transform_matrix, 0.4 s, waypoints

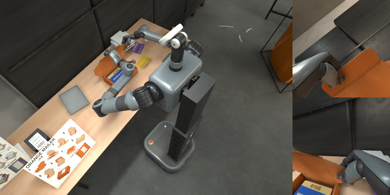R 648 -146 1071, -6 71 -71, 100 4 -4, 0, tips 16 38 123, 24 52 125, 6 53 124, -13 53 121. L 605 33 1175, 87 2 -49, -49 1 -87, 0, tips 16 -40 123, 24 -54 124, 6 -54 124, -13 -54 121. Base. Camera -306 580 2237, 37 -36 -86, -74 -67 -4
right matrix: 0.000 0.998 -0.059 0.648 0.707 0.041 0.706 -0.146 0.708 -0.042 -0.705 1.071; gripper: 0.000; thumb: 0.016 0.038 0.123; index: 0.024 0.052 0.125; middle: 0.006 0.053 0.124; ring: -0.013 0.053 0.121
left matrix: 0.015 -0.493 0.870 0.605 -1.000 0.007 0.021 0.033 -0.017 -0.870 -0.492 1.175; gripper: 0.000; thumb: 0.016 -0.040 0.123; index: 0.024 -0.054 0.124; middle: 0.006 -0.054 0.124; ring: -0.013 -0.054 0.121
base: 0.000 0.000 0.000

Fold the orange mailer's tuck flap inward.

right matrix: 0.006 0.998 -0.060 0.650 0.705 0.038 0.708 -0.147 0.709 -0.046 -0.704 1.071; thumb: 0.021 0.068 0.109; index: 0.023 0.035 0.117; middle: 0.006 0.048 0.121; ring: -0.013 0.046 0.118
left matrix: 0.016 -0.219 0.976 0.598 -1.000 0.013 0.019 0.032 -0.017 -0.976 -0.219 1.152; thumb: 0.021 -0.065 0.111; index: 0.023 -0.038 0.117; middle: 0.006 -0.046 0.120; ring: -0.013 -0.048 0.119
